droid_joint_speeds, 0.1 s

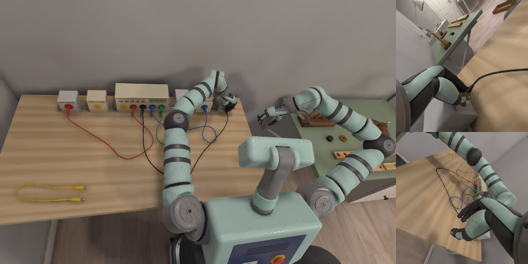R joints 146 91 -99 115 -64 71 133, 487 -164 962, 0 0 -100, 24 97 0, 26, tips 13 20 104, 18 59 105, 4 59 105. L joints 120 31 -80 52 -74 80 105, 651 -60 849, -1 0 -100, 7 100 0, 6, tips 12 -29 104, 14 -48 104, 3 -47 105. Torso joints 66. Base. Camera 2 339 1653, 53 -24 -81, -15 -97 19

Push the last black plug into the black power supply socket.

[0.00, -0.01, 0.00, -0.01, 0.00, 0.00, -0.01, 0.67, 0.000, 0.000, 0.000, 0.000, 0.000, 0.000, 0.000, 0.000, 0.000, 0.02, -0.29, -0.04, -0.66, 0.05, 0.49, -0.83, 1.00, 0.000, 0.000, 0.000, 0.000, 0.000, 0.000, 0.000, 0.000, 0.000, 0.000, 0.000, 0.000, 0.00]
